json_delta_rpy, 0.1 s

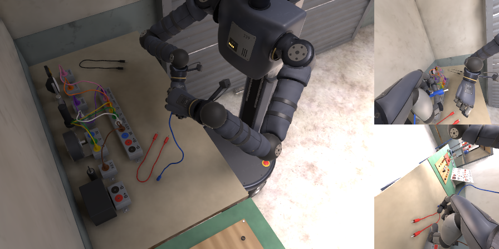R 435 -22 145, 42 -12 -90, 26 97 0, 15, tips 17 25 106, 17 68 107, 7 43 74, -10 40 66, -21 39 59. L 490 77 358, -24 -43 -87, -35 87 -34, 1, tips 18 -35 106, 20 -56 108, 7 -45 62, -10 -43 56, -22 -42 51. Base. Camera 917 617 1214, -37 -43 -82, -76 65 0

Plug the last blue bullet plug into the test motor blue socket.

{"right": {"position": {"x": -1.0, "y": 2.9, "z": -1.0}, "rotation": {"roll": 0.0, "pitch": 0.0, "yaw": 0.2}}, "left": {"position": {"x": 8.2, "y": -1.2, "z": -2.8}, "grip": 0.00}}
